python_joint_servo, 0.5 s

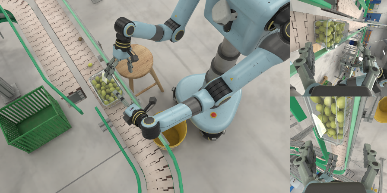R joints 36 -9 100 9 -106 92, 596 -120 1037, 45 30 -84, -88 -2 -47, 104. L joints 54 -4 50 59 -87 16, 658 -4 1042, 11 -89 -45, 7 -45 89, 104. Torso joints 489. Camera 760 459 2064, -18 -37 -91, -83 55 -6
right.servo_j([0.631, -0.162, 1.738, 0.152, -1.850, 1.613])
right.gripper.move(0.104)
left.servo_j([0.941, -0.074, 0.867, 1.030, -1.516, 0.287])
left.gripper.move(0.104)
torso.move(0.489)

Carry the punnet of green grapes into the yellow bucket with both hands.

right.servo_j([0.691, -0.183, 1.670, 0.061, -1.828, 1.632])
left.servo_j([1.041, -0.087, 0.606, 1.074, -1.456, 0.114])
